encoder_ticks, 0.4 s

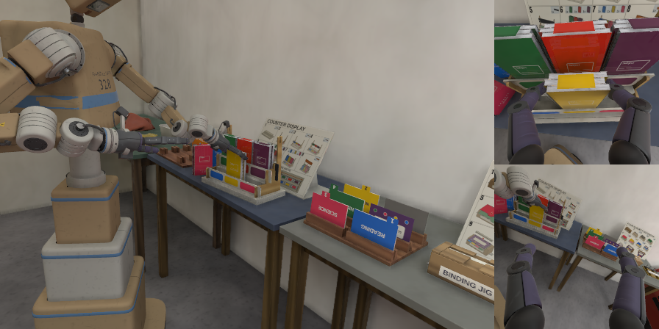R joints -48 30 42 139 -40 10 115, 306 -308 287, 81 55 -20, 58 -74 35, 126, tips 0 -74 146, 0 74 147. L joints 51 -2 -91 60 52 -92 150, 543 153 145, 66 49 -57, 59 -81 -1, 87, tips 0 52 146, 0 -51 147. Torso joints 588. Base. Camera 374 -1238 506, 15 95 -28, 99 -14 5
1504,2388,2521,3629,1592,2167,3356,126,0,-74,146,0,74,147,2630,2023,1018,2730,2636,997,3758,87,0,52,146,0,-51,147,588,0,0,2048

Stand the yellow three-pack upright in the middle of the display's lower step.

1505,2388,2520,3628,1592,2167,3356,126,0,-74,146,0,74,147,2619,2015,1026,2712,2632,1014,3760,72,0,20,142,0,-3,136,589,0,0,2048
